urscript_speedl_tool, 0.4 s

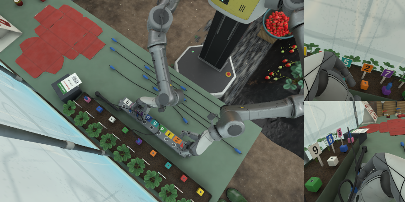R -107 940 239, -44 71 -55, -78 0 62, 0, tips 18 40 122, 19 64 123, 7 47 77, -11 44 69. L 87 833 102, -72 64 26, 32 -3 95, 10, tips 17 -32 122, 18 -70 124, 7 -47 80, -11 -44 71. Base. Camera 1817, -3 95 32, 100 3 0

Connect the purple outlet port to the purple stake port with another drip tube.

speedl(in_tool([0.040, 0.006, -0.040, 0.00, 0.00, 0.00]), a=5) # right
rq_move(255) # right
set_thumb([0.001, 0.003, -0.002]) # right
set_index([0.000, -0.003, -0.002]) # right
set_middle([0.000, 0.000, -0.010]) # right
set_ring([0.000, 0.001, -0.011]) # right
speedl(in_tool([0.000, 0.000, 0.000, 0.00, 0.00, 0.00]), a=5) # left
rq_move(229) # left
set_thumb([0.000, 0.000, 0.000]) # left
set_index([0.000, 0.000, 0.000]) # left
set_middle([0.000, 0.000, 0.000]) # left
set_ring([0.000, 0.000, 0.000]) # left
set_base([0.000, 0.000, 0.000])
